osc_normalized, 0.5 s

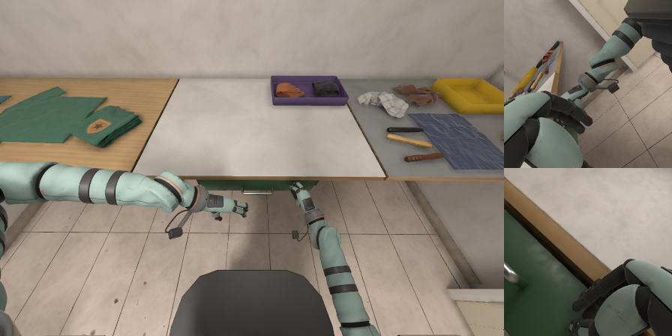R 467 -157 755, 78 24 -58, 55 17 82, 7, tips 12 29 104, 19 48 107, 3 48 107. L 330 60 843, 1 -17 -99, -13 98 -17, 60, tips 13 -3 105, 18 -76 105, 3 -76 105. Base. Head 0 45. Camera 155 1 1328, 58 0 -81, 0 -100 0

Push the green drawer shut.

[-0.246, -0.023, 0.040, -0.010, 0.035, 0.067, -0.56, -0.001, -0.070, -0.006, -0.018, 0.083, -0.013, 0.003, 0.090, -0.012, -0.003, 0.000, 0.001, 0.000, 0.000, 0.000, -0.49, 0.000, 0.000, 0.000, 0.000, 0.000, 0.000, 0.000, 0.000, 0.000, 0.000, 0.000, 0.000, 0.000, 0.000]
